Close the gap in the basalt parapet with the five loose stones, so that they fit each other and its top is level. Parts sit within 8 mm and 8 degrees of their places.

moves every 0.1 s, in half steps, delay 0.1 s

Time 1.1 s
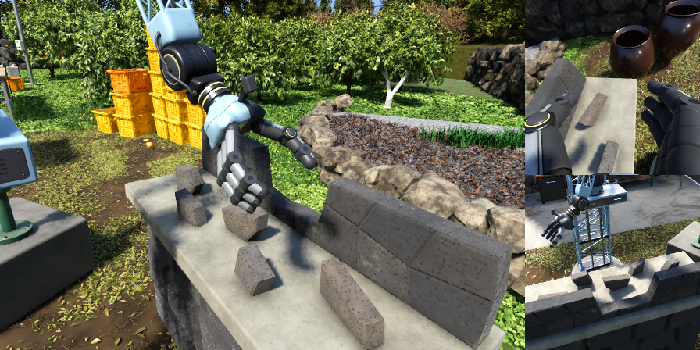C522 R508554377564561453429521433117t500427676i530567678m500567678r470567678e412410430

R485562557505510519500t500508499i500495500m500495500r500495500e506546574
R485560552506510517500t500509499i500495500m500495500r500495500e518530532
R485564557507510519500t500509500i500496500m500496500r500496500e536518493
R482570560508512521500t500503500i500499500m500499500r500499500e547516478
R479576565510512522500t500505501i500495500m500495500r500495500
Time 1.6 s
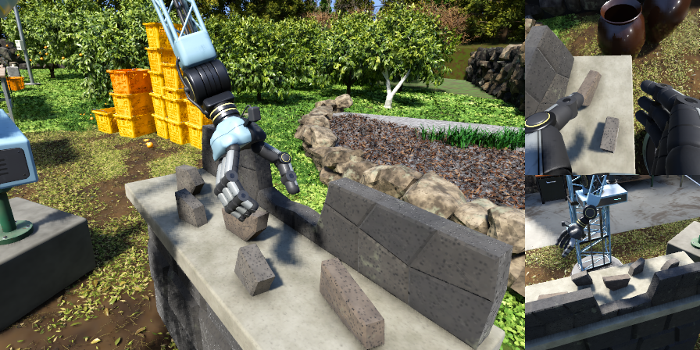C522 R503572393546573450420511441093t500439676i530555678m500555678r470555678e415420444

R476586575512512521500t500501500i500499500m500499500r500499500
R475590577514512520500t500504500i500499500m500499500r500499500
R474590575513510517500t500504500i500498500m500498500r500498500e563540485
R478580568511508513500t500513500i500494500m500494500r500494500e554542495
R481568558510506509500t500501500i500501500m500501500r500501500
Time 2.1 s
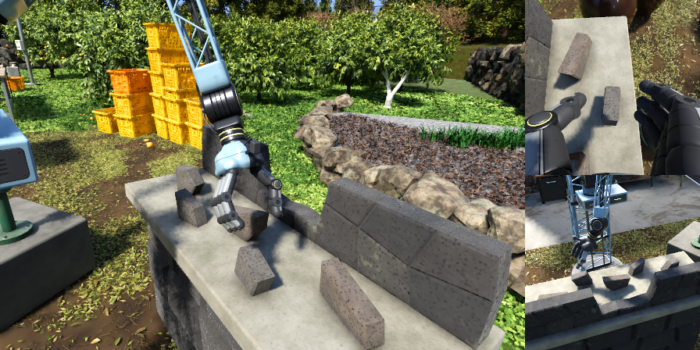C522 R497594411529583453413502450087t500443676i530553678m500553678r470553678e429428442

R485554546507504508500t500500499i500502500m500502500r500502500
R489540534t500497500
R493526522
R495512510503500501500
hold
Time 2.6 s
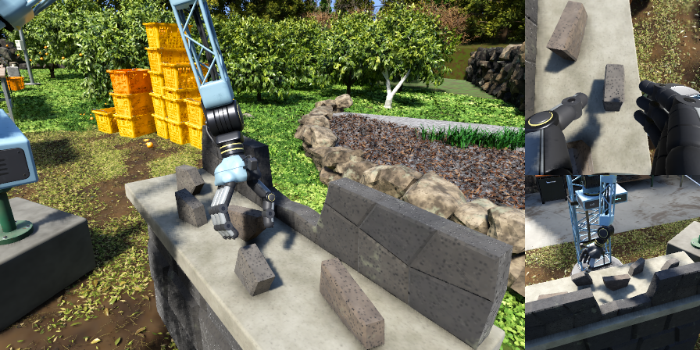C522 R493605420524586455412500452085t500445676i530553678m500553678r470553678e436437445

R499498498
hold
hold
hold
hold
